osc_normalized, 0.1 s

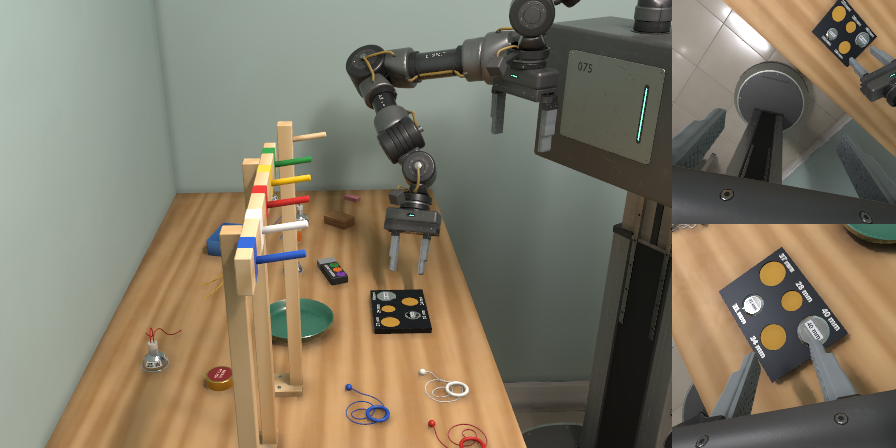R 412 -219 71, 38 38 -84, 66 -75 -5, 49. L 315 -24 394, 0 0 -100, 0 -100 0, 110. Base. Camera 1155 878 769, -42 -81 -41, -88 47 -2

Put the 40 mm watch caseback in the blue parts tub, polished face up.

[0.010, 0.005, -0.007, 0.022, -0.038, 0.026, 0.10, 0.000, 0.000, 0.000, 0.000, 0.000, 0.000, -1.00, 0.000, 0.000, 0.000]
